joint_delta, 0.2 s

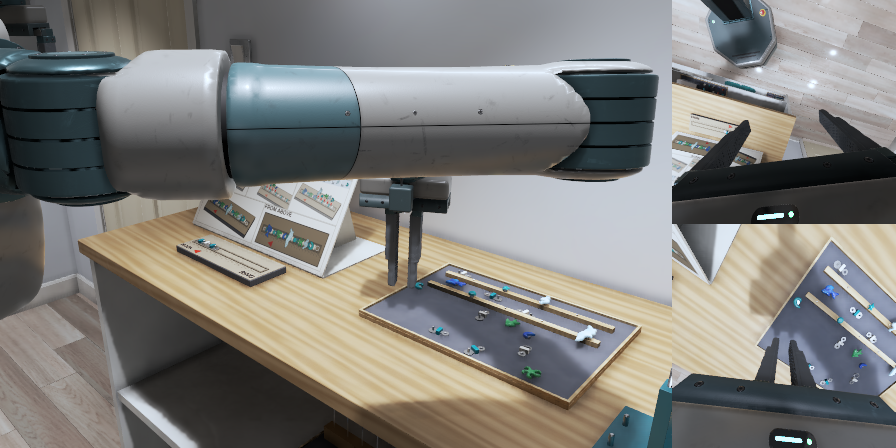R joints 89 69 -97 115 -93 83 43, 515 -406 63, 0 0 -100, 5 -100 0, 19. L joints 115 54 -90 115 -68 101 -116, 502 285 303, 0 0 -100, 0 100 0, 128. Torso joints 705. Base. Camera -302 -592 456, 88 32 -34, 34 -94 -1

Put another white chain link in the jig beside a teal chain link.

R510552482450505489493500 L500499500499500500500500 B500500500
